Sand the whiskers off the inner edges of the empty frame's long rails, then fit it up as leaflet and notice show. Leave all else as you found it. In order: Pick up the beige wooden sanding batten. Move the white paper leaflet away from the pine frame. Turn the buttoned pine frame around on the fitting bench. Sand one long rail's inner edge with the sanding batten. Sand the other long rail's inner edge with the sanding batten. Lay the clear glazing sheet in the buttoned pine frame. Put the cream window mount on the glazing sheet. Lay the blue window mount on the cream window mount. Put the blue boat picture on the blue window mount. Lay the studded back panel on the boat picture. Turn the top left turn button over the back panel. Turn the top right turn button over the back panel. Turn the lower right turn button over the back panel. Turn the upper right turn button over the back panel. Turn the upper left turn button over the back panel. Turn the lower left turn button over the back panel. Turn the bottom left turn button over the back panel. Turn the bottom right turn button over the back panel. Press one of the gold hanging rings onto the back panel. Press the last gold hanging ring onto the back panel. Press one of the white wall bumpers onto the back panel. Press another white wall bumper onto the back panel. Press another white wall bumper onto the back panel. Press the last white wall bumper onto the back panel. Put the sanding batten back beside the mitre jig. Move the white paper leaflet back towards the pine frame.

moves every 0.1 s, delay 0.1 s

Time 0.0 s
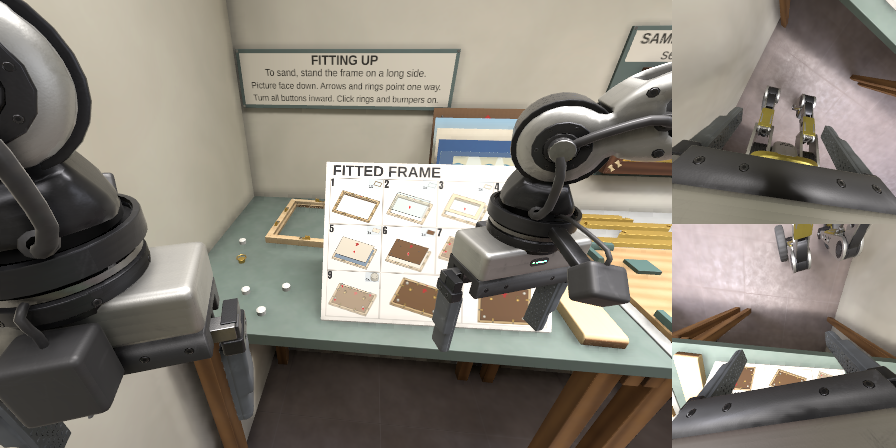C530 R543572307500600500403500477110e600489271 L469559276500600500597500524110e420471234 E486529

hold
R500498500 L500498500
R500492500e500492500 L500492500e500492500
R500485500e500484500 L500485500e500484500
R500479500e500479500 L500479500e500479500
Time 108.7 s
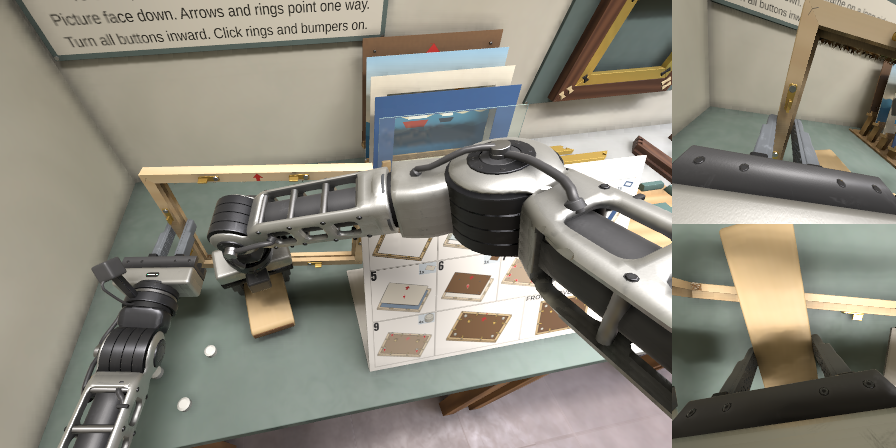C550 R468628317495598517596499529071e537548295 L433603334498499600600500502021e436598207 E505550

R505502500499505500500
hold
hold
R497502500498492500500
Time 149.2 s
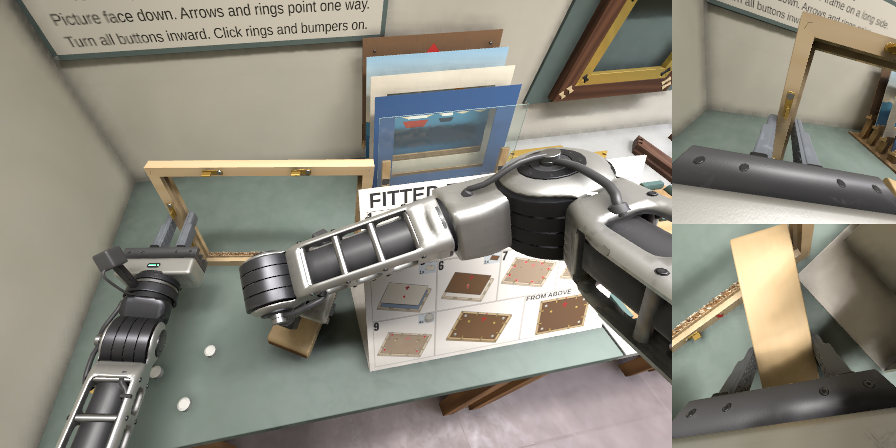C550 R488628308511593534594501466071e550552296 L433601336498499600600499502021e435599209 E505550

R514501539
R508500521
R496500488500501500500
R487500463
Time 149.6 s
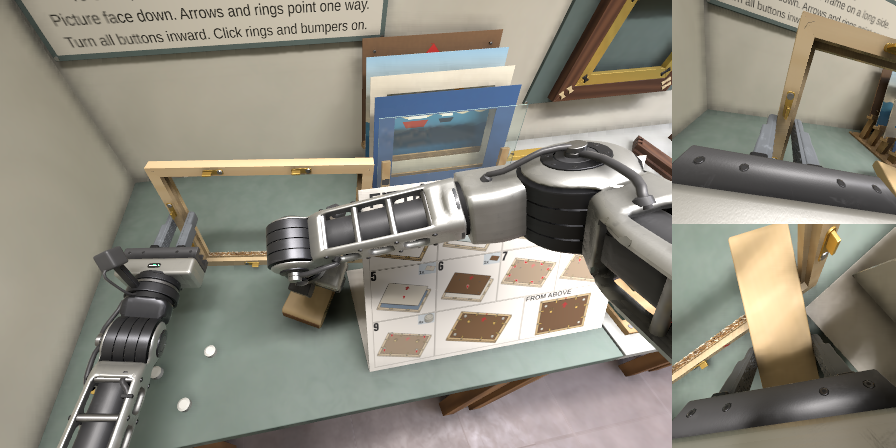C550 R493628319510594533594502466071e554551297 L433601336498499600600499502021e436599209 E505550

R485500461
R492499480
R504499514
R514500539
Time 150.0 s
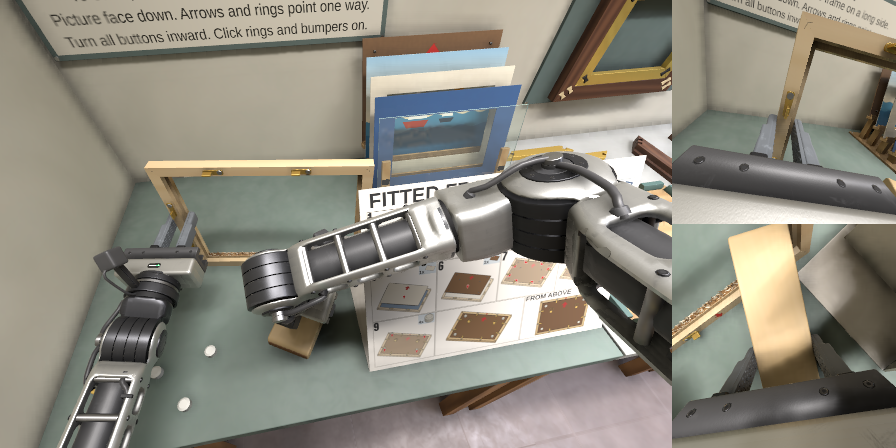C550 R488628307510594533594502466071e550553296 L433601336498499600600499502021e436599209 E505550

R514500538
R506500522500500500500e504494502
R494500509500500500500
R483500503500498500500
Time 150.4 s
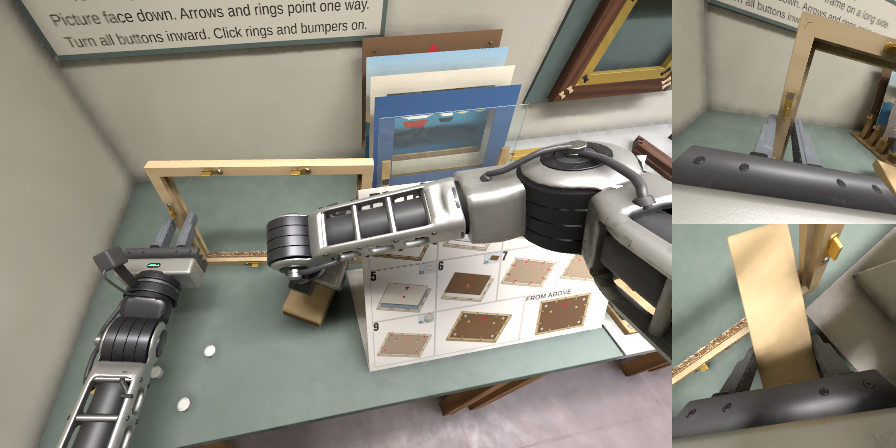C550 R492628321511594533594502465071e554551297 L433601336498499600600499502021e436599209 E505550

R473500500499493500500
R468501499499488500500
R464501497500479499500
R462501496500471499500
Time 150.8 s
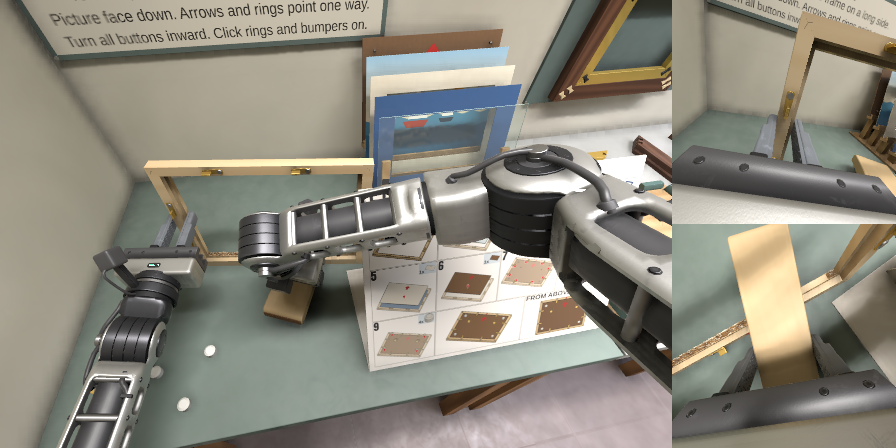C550 R479628321505594534599500483071e543551296 L433601336498499600600499502021e436599209 E505550

R464501497500464499500
R467501498499460499500
R473501500499461498500
R478501502499464498500
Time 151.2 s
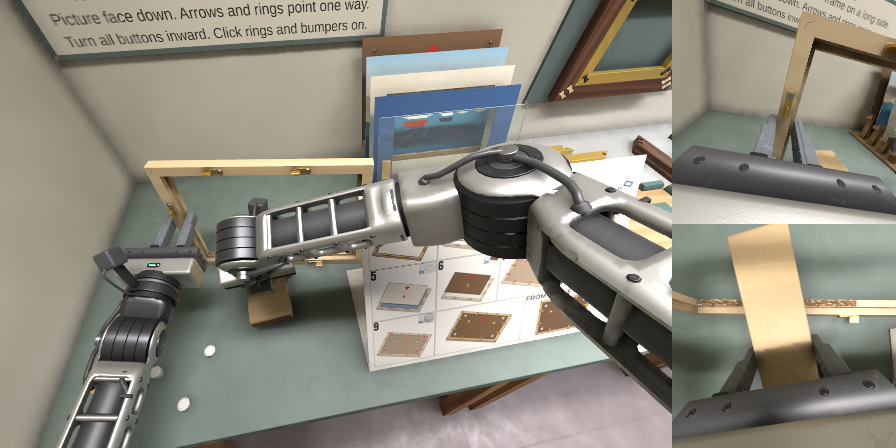C550 R466628320490594533595499532071e539550295 L433601336498499600600499502021e436599209 E505550

R483501503499471498500
R489501503499480498500
R498501500499496499500
R508501497500512500500
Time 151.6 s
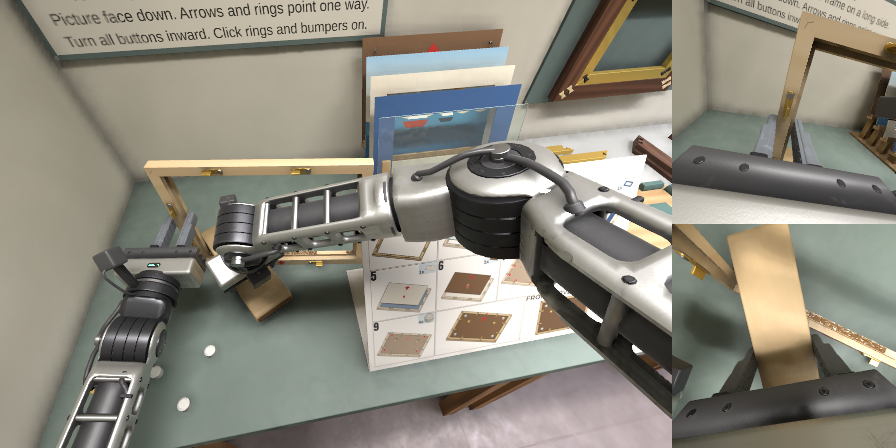C550 R460628321480594527577498563071e537549295 L433601336498499600600500502021e436599209 E505550

R516501497500525500500
R520501498499532500500e502499501
R525501499499538501500
R531501501499541501500
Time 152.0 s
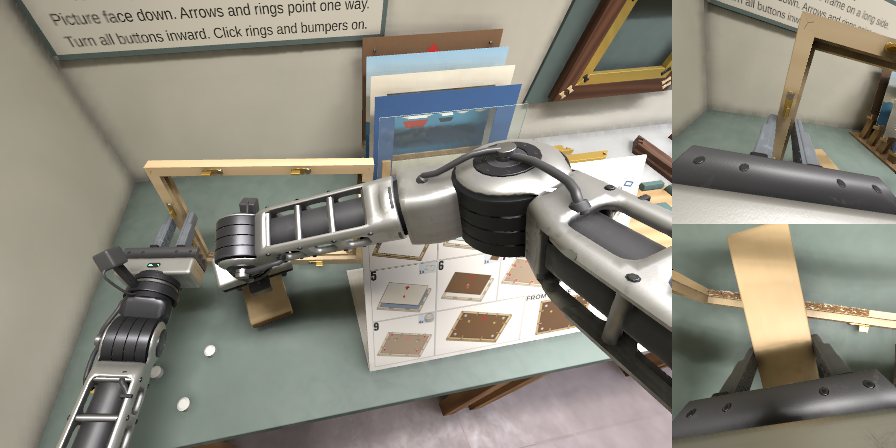C550 R468628320493594533598500522071e539549295 L433601336498499600600500502021e436599209 E505550

R536500503499539501500
R538500504499534501500
R536500503499525501500
R533500502499516501500
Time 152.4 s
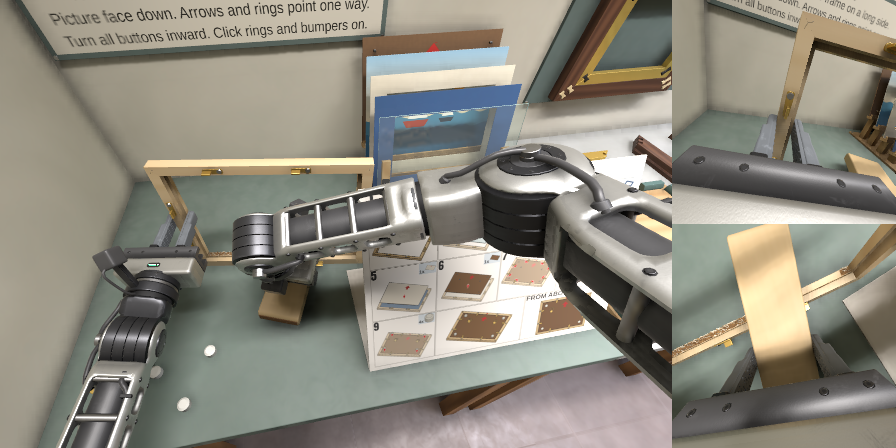C550 R482628321507594533597501476071e544551296 L433601336498499600600500502021e436599209 E505550

R528500501499508501500
R521500497499504500500
R505500477
R489500460e492502499
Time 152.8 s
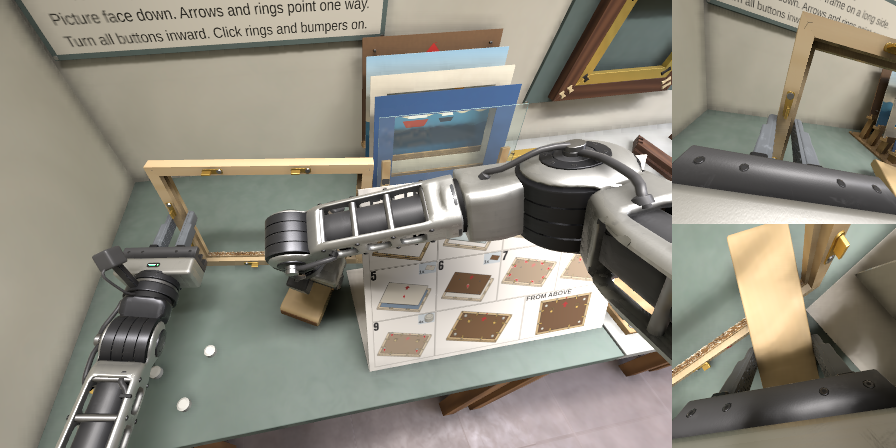C550 R492627319510594531594501465071e554550297 L433601336498499600600499502021e435599209 E505550

R486500462
R492499481
R505500514
R513500539499500501500
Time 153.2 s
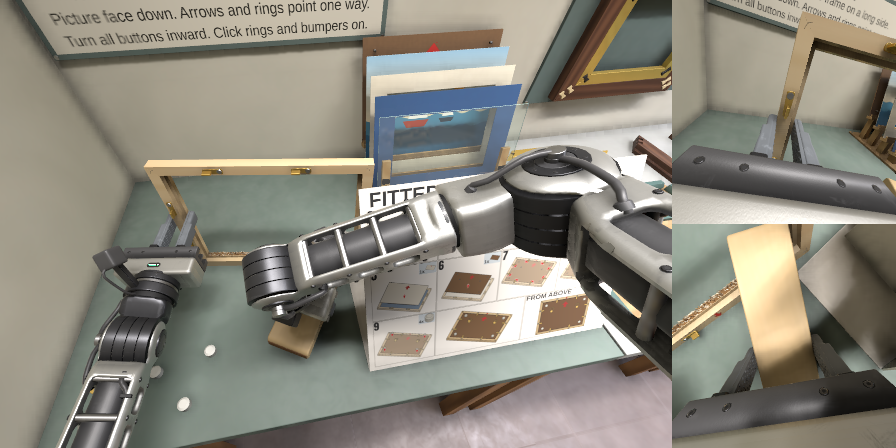C550 R488627307510595531594501466071e550551296 L433601336498499600600500502021e436599209 E505550

R514500539
R508500521
R495500487
R486500462
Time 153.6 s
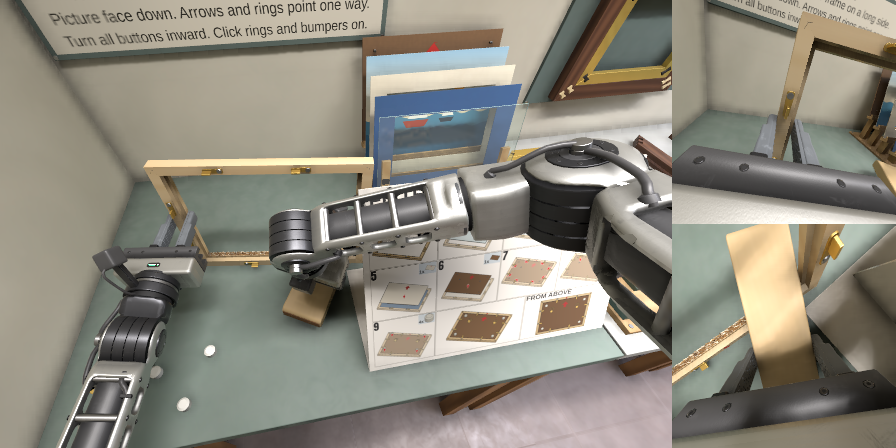C550 R493627319510595530594502466071e555550297 L433601336498499600600499502021e436599209 E505550

R485500461
R493499480
R505500513
R514500539e511491503
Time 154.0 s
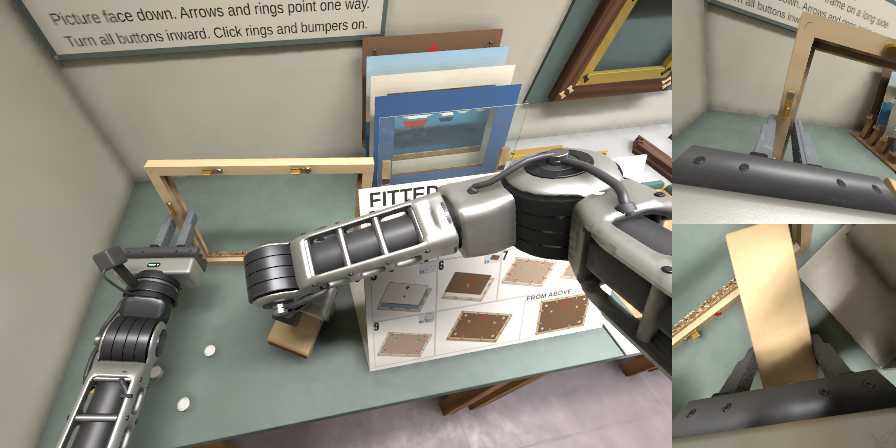C550 R488627307509595530594502466071e551552296 L433601336498499600600499502021e436599209 E505550

R514500538
R507500522500500500500
R494500509
R482500504499498500500
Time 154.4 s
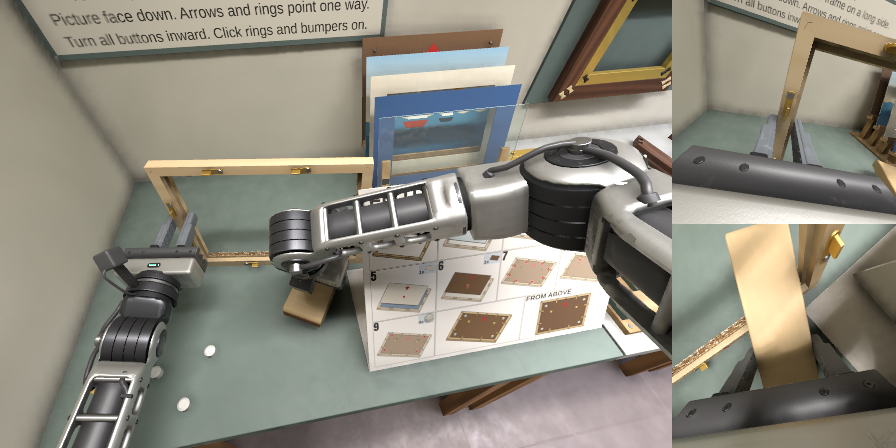C550 R493628321510595530594501465071e555550297 L433601336498499600600499502021e436599209 E505550

R473501500500493500500
R468501498500488500500
R464501497500479500500
R462501496499471499500
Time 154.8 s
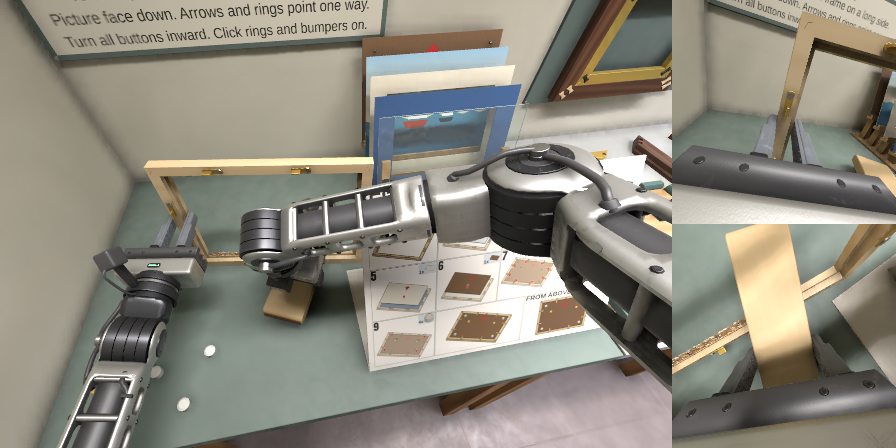C550 R481628321506595531598501478071e546551296 L433601336498499600600499502021e436599209 E505550

R464501497499464499500
R467501498499459499500
R473501500500460498500
R478501502499465498500
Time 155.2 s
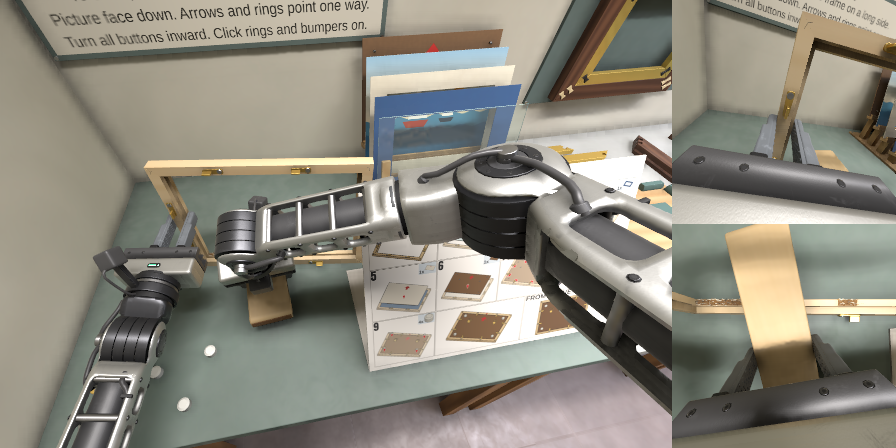C550 R466628320490595529595499532071e538550295 L433601336498499600600499502021e436599209 E505550

R483501503499472498500
R488501503499478498500
R493501502499487498500
R498501501
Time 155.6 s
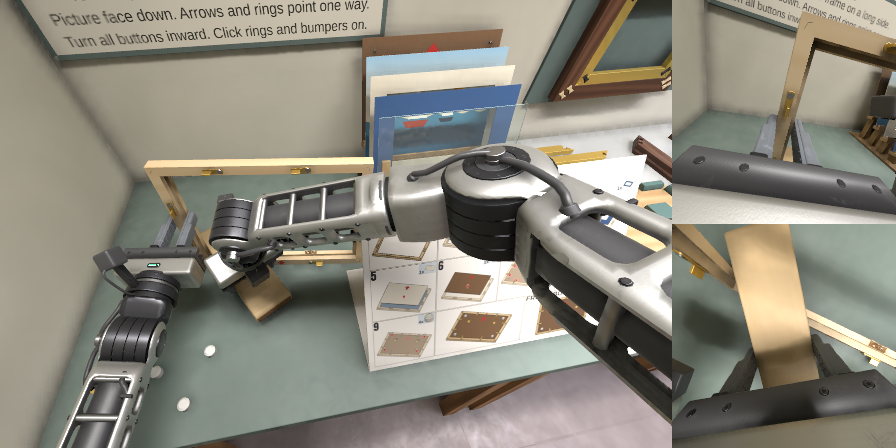C550 R460628321482595524576498565071e535550294 L433601336498499600600500502021e436599209 E505550

hold
hold
R510500484498499498500
R520499472497499497500
R520499474497498497500
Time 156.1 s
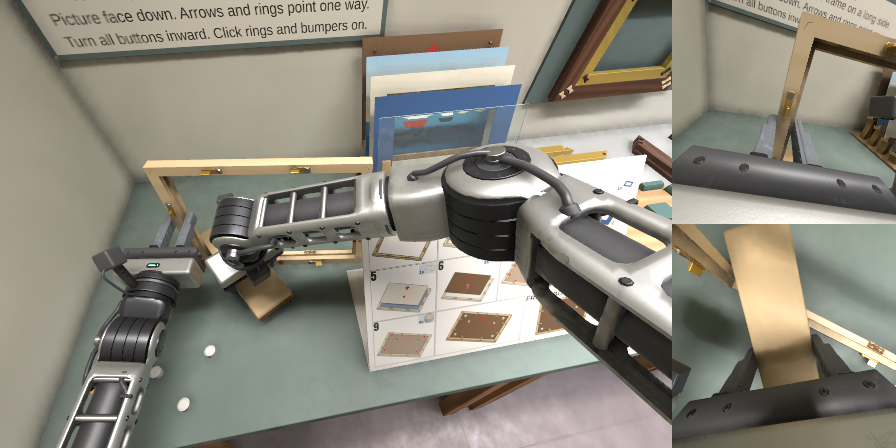C550 R461628319483596523576498565071e537549295 L433601336498499600600500502021e436599209 E505550

R510500487
R493501506
R481501521
R480501521499499499500
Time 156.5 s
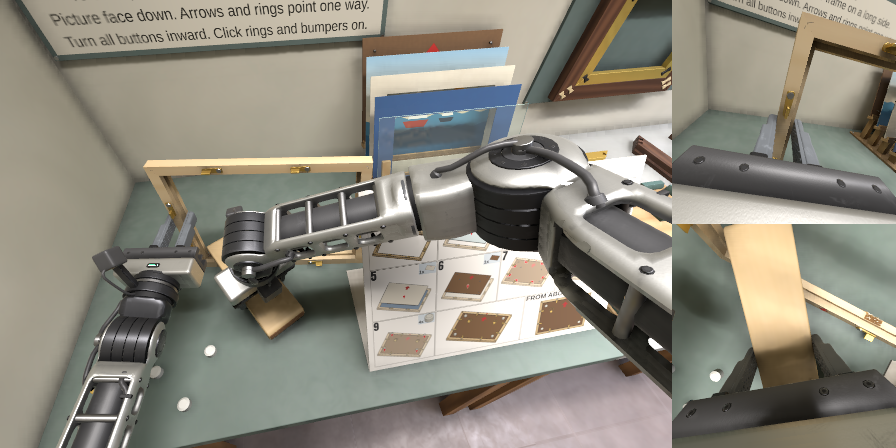C550 R465628314484597521576498565071e540549296 L433601336498499600600500502021e436599209 E505550

R489501511
R505500492
R518499478
R519499477
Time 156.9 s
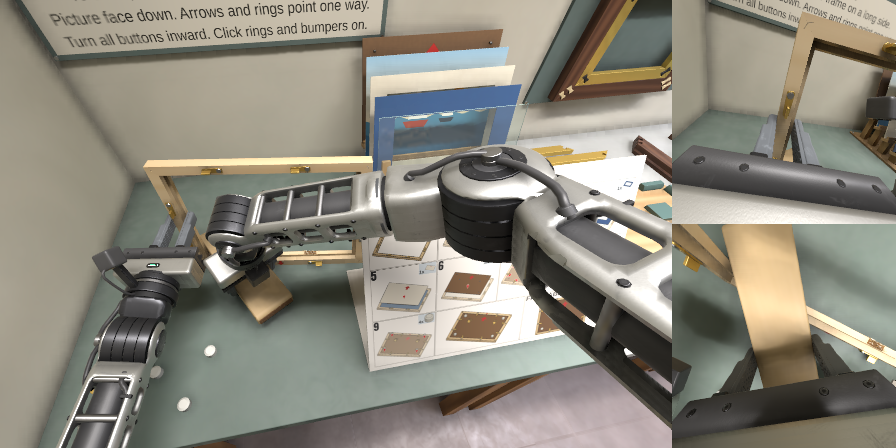C550 R462628317485597521576498565071e539549295 L433601336498499600600500502021e436599209 E505550

R510499487
R493500507499499499500
R480500522
R479500522
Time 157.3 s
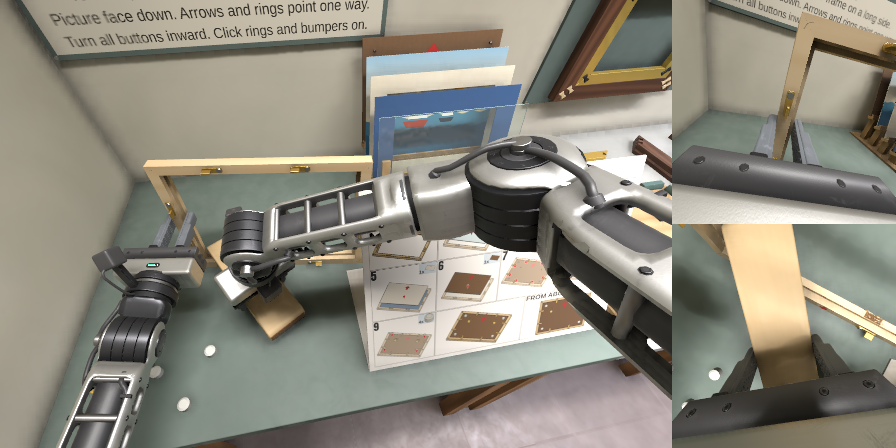C550 R465628314486597520575498566071e540549296 L433601336498499600600500502021e436599209 E505550

R489500511
R506500493
R518499478e522493508
R519498478e520490508
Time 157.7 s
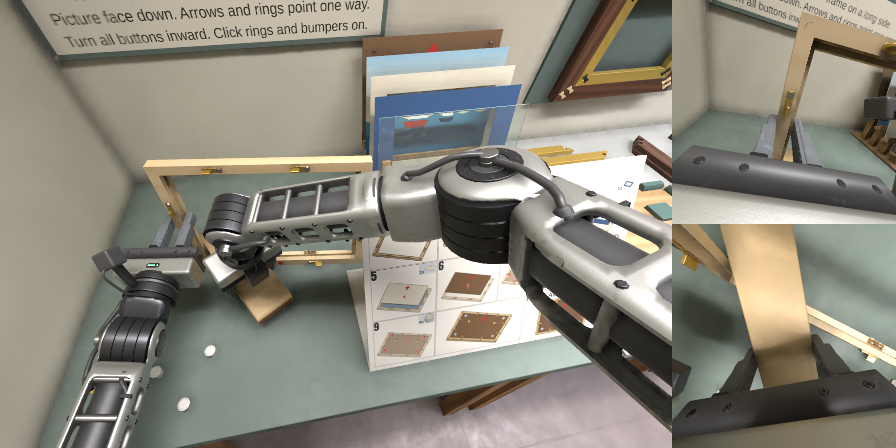C550 R462628317486597520576498565071e538549295 L433601336498499600600500502021e436599209 E505550

R510499488e510495504
R494500507499499499500
R481501522
R477499524
